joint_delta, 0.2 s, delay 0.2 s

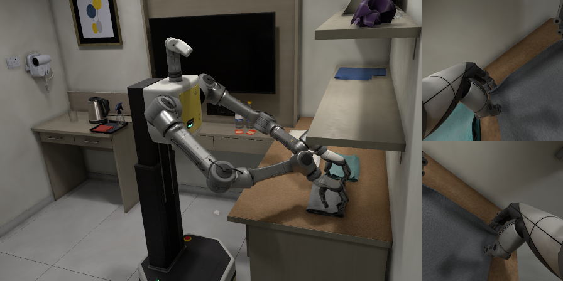R joints 49 26 -53 75 18 -61 59, 804 -131 44, 12 0 -99, 99 -1 12, 40, tips 14 22 134, 25 78 135, 7 79 135, -11 79 131. L joints 50 23 -54 74 17 -62 60, 801 100 43, 12 0 -99, -99 1 -12, 40, tips 14 -23 134, 25 -78 135, 7 -79 135, -11 -79 132. Torso joints 745. Base. Camera 884 -1544 887, -37 86 -36, 93 37 -7

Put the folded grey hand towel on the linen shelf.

R504514496519500504501499t500500500i500500500m500500500r500500500 L501510504517496503495499t500500500i500500500m500500500r500500500 B500500500
